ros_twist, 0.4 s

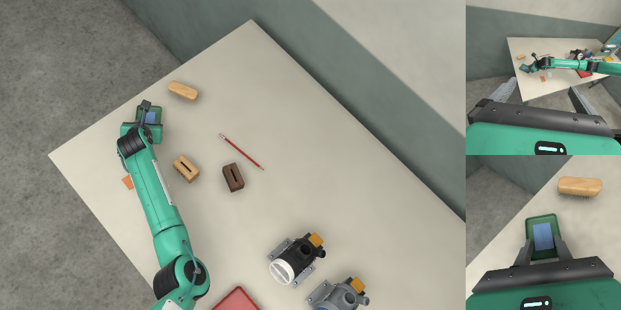R 856 -291 821, 66 -5 -75, -8 -100 0, 46. L 698 80 1247, 12 -84 -52, -98 -19 9, 110. Camera 235 -424 2052, 39 -9 -92, -5 -100 8

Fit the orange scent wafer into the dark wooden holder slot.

right_twist: {linear: {x: -0.033, y: 0.010, z: 0.107}, angular: {x: 0.00, y: -0.04, z: -0.10}}
right_gripper: {position: 0.046}
left_twist: {linear: {x: 0.000, y: 0.000, z: 0.000}, angular: {x: 0.00, y: 0.00, z: 0.00}}
left_gripper: {position: 0.110}
